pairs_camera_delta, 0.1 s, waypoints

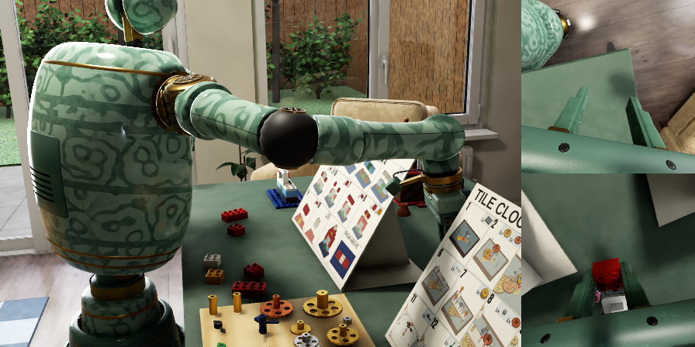R 344 140 1095, 18 95 26, 2 -27 96, 31. L -226 -74 1853, 3 96 28, 30 -27 91, 48. Base. Camera 560, -4 -96 -27

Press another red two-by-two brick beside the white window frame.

R: position x=-2 y=-73 z=-19 rotation rx=-0.1 ry=-8.6 rz=-1.9 grip=-10 | L: position x=+0 y=+0 z=+0 rotation rx=-0.1 ry=-0.2 rz=+0.2 | base forward=+0 left=+0 turn_left=+0.0
